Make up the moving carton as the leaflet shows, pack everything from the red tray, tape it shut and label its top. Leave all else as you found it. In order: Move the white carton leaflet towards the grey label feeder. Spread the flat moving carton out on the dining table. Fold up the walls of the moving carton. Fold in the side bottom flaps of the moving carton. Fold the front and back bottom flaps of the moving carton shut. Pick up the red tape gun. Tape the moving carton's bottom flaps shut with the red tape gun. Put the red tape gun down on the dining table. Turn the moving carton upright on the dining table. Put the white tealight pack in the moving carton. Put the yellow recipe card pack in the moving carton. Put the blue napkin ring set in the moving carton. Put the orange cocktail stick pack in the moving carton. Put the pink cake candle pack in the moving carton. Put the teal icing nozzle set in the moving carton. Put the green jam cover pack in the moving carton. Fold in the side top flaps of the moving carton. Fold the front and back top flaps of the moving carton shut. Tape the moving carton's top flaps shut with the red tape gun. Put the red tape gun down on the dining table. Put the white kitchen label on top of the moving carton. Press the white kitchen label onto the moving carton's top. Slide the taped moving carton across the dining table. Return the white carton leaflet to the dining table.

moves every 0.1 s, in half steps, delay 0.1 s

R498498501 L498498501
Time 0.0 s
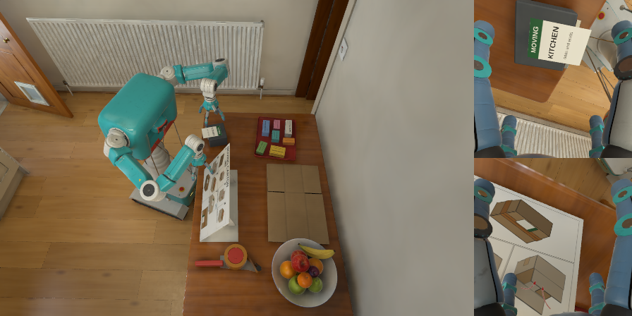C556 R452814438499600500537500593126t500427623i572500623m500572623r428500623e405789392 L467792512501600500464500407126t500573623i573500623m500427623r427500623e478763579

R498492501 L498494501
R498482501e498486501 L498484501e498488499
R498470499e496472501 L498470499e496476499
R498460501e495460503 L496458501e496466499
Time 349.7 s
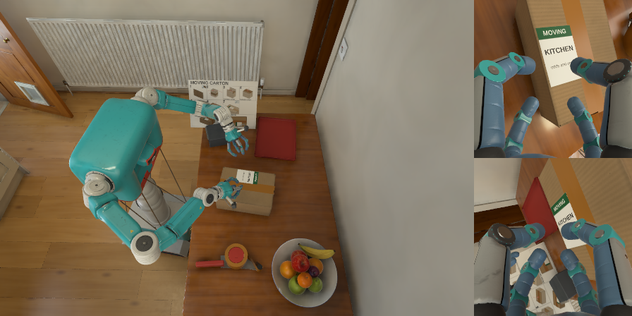C556 R502792398565556552425558530027t500480623i520500623m500520623r481500623e420752317 L507793451544573448530433433049t500531623i531500623m500469623r469500623e449795527

R498478499e498480499 L498480499e506460522
R498460499501500498500e498464501 L498462499e508430531
R498450501e498454501 L498448501e509418529
R498450501e498454501 L498450501e506424524
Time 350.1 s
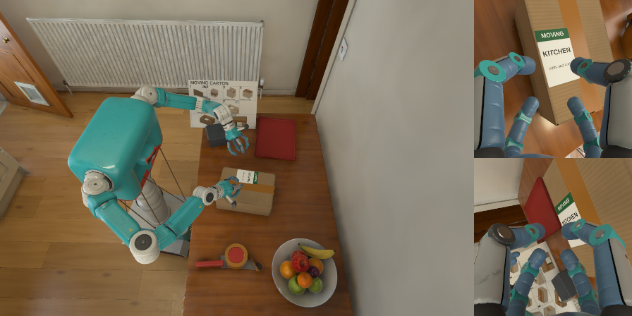C556 R502786398565555552425559531027t500480623i520500623m500520623r481500623e420745317 L507787451545573448530433433049t500531623i531500623m500469623r469500623e451782533

R498454499e499458502 L498456499e504430518
R498460499e499460502 L498460499e500436516
R498472501e499470502 L498472501e498444514
Le499466512
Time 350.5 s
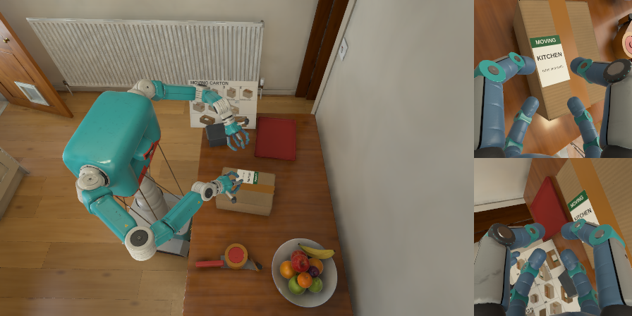C556 R501777398565555552425559531027t500480623i520500623m500520623r481500623e420736317 L507778451545572447530433433049t500531623i531500623m500469623r469500623e451768537

R500498500
hold
L498494499500500500500
hold
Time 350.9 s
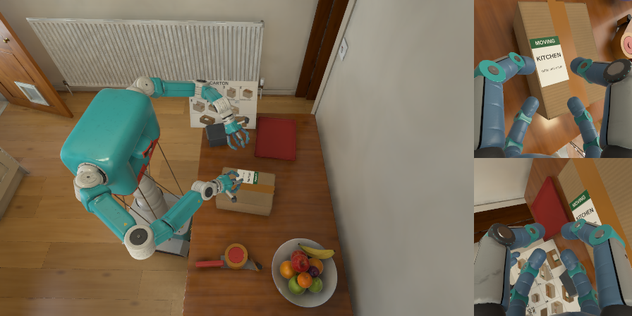C556 R502777398565556552425559531027t500480623i520500623m500520623r481500623e420736317 L507778451544573448530433433049t500531623i531500623m500469623r469500623e451767538

B502500500
B511500500
B526500500
B539500500
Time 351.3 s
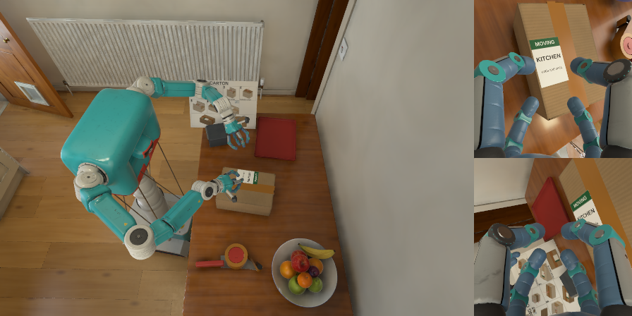C556 R504776397565555552425559531027t500480623i520500623m500520623r481500623e425736316 L510777451545572448530433433049t500531623i531500623m500469623r469500623e457767536

B548500500
R500500500 B553500500
B554500500
B548500500
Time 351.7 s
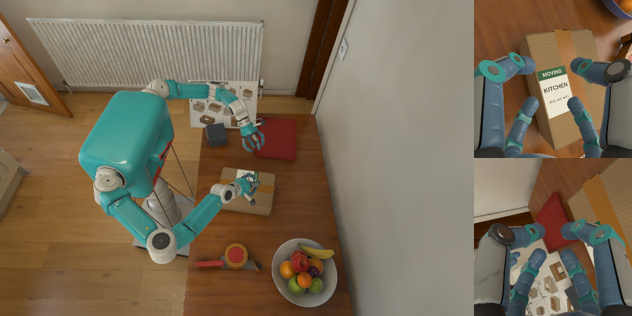C556 R526776394565556552425559531027t500480623i520500623m500520623r481500623e447736312 L532778447544573448530433433049t500531623i531500623m500469623r469500623e478767532

B537500500
R494494500500500500500 B524500500
R491492502
hold
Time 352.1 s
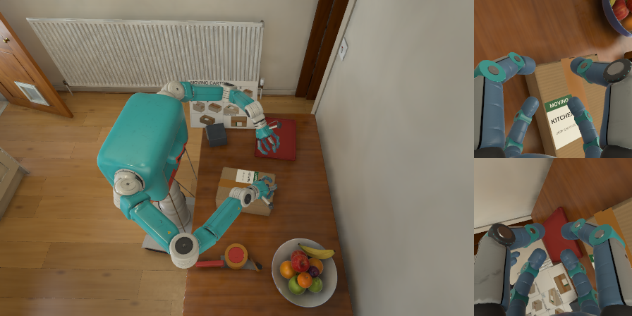C556 R540777391565556552425558531027t500480623i520500623m500520623r481500623e458736310 L545778445544573448530433432049t500531623i531500623m500469623r469500623e489767531

hold
hold
hold
hold
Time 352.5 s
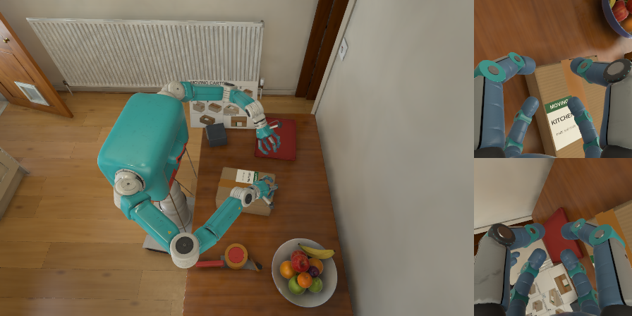C556 R540777391565556552425558531027t500480623i520500623m500520623r481500623e458736310 L546778445544573448530433432049t500531623i531500623m500469623r469500623e489767531

hold
hold
hold
R460516518488492505500t500494500i506500500m500506500r493500500
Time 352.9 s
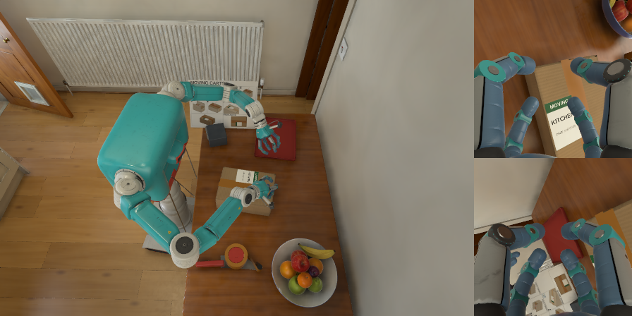C556 R540776391565556552425559531027t500480623i520500623m500520623r481500623e458736310 L545778445544573448530433432049t500531623i531500623m500469623r469500623e489767531

R420532536474482512500t500485500i515500500m500514500r485500500
R404538540469478514500t500478500i522500500m500522500r477500500
R404540540469478514500t500475500i526500500m500526500r474500500
R406542541469480514500t500477500i524500500m500525500r475500500
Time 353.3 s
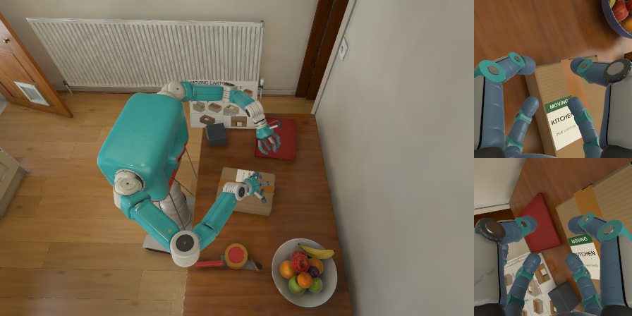C556 R523784398553570548417555510061t500462624i536500624m500536623r464500624e459733312 L545778445544573448530433433049t500531623i531500623m500469623r469500623e489767531

R405540543469480514500t500485499i517500499
R405540543469478514500i509500499
R408540541469478514500
R408540541471480515500
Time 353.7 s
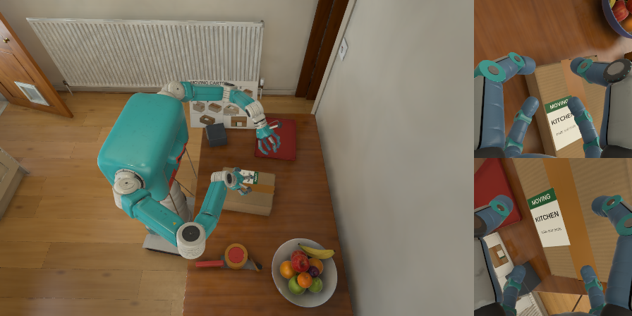C556 R503794407538585537412546485099t500443623i556500623m500556624r444500624e466731321 L545778445544573448530433432049t500531623i531500623m500469623r469500623e489767531

R405540543471480515500
R405542543469480514500
R405542543469478514500
R405542543469478514500
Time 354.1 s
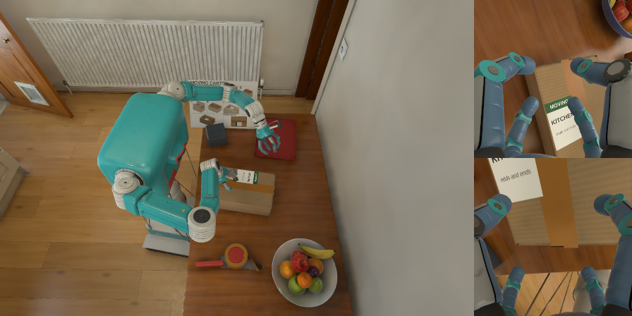C556 R482804416523595522412530462100t500443623i556500623m500557623r443500623e474731339 L545778445544573448530433432049t500531623i531500623m500469623r469500623e489767531

R407544539469480514500
R415554531472480513500
R428568520476482512500
R458580509485490508500
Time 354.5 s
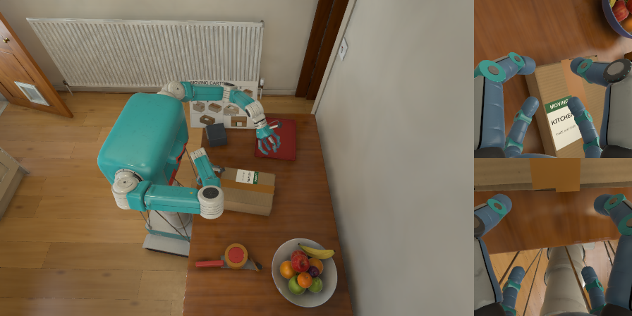C556 R463816423511599503418511444100t500443623i556500623m500557623r443500623e477738360 L545778445544573448530433432049t500531623i531500623m500469623r469500623e489767531

R484586504
R498572501
R500550500
R513524497
